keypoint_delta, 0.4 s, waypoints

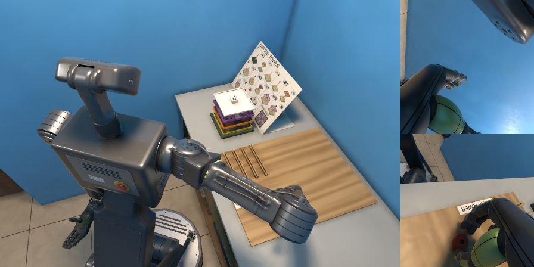R 209 1023 452, -1 100 0, -83 -1 55, 33, tips 15 23 124, 24 71 125, 6 70 125, -10 40 66, -22 39 60. L -579 1153 401, -33 -75 -57, 8 -62 78, 96, tips 15 12 123, 21 -106 124, 4 -106 125, -13 -107 122, -28 -104 102. Base. Camera 1854, -1 77 64, 100 1 0

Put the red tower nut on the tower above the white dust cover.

R499509500481500513521500487t500507500i500493500m500492500r500500500l500500500 L500500500499501500499500500 B500500500
